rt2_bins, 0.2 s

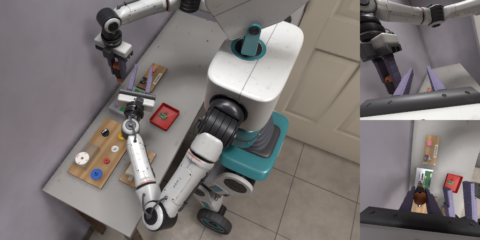R 525 81 987, 6 0 -100, -100 0 -6, 33. L 430 45 1018, 37 -93 5, -91 -37 -20, 47. Base. Camera -59 656 1887, 25 -47 -85, -88 -47 -1

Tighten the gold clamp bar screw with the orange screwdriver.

0 127 128 135 127 127 152 254 128 128 128 128 128 128 162 128 128 128
